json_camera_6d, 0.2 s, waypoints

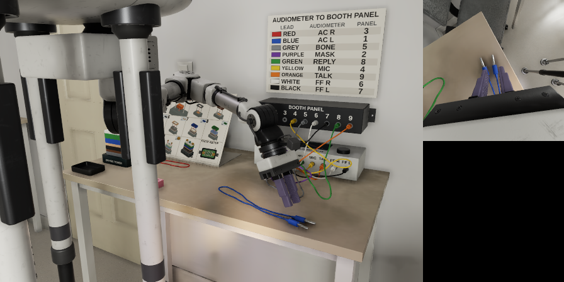R 203 150 879, 32 94 -10, -74 18 -65, 23. Base. Camera 438, -1 -97 -26
{"arm": {"position": [0.203, 0.150, 0.879], "rotation": [0.590, -0.283, -0.756, -0.741, 0.182, -0.646], "gripper": 0.023}, "base": [0.000, 0.000, 0.000]}

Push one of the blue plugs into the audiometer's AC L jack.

{"arm": {"position": [0.201, 0.174, 0.883], "rotation": [0.590, -0.283, -0.756, -0.741, 0.182, -0.646], "gripper": 0.023}, "base": [0.000, 0.000, -0.001]}
